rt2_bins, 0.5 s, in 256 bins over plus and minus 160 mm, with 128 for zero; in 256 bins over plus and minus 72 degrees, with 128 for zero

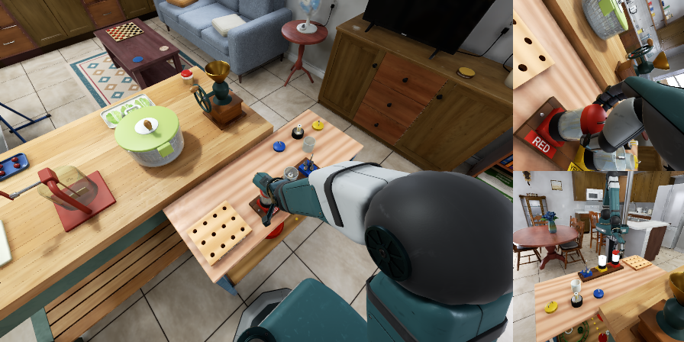R 243 473 133, 30 2 -95, 0 100 3, 48, tips 15 16 124, 24 79 125, 6 79 125. Base. Head 50 57. Camera -15 227 805, 35 42 -84, 77 -64 0

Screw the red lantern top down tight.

0 130 127 128 132 188 52 166 127 112 133 129 134 129 128 135 130 128 128 128 128 128
